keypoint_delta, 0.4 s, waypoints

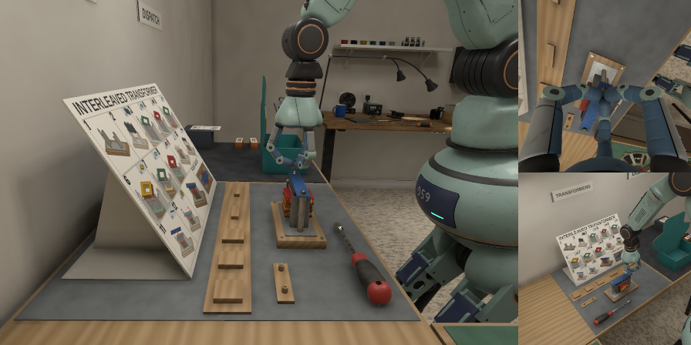R 85 200 653, 0 100 0, 99 0 -10, 5, tips 0 -13 133, 8 4 132, -8 4 132. Base. Camera 311, 1 31 95, 100 -3 0

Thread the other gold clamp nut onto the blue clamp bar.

R502501501502501498493501499t500503498i498499498m502499498 B499499500
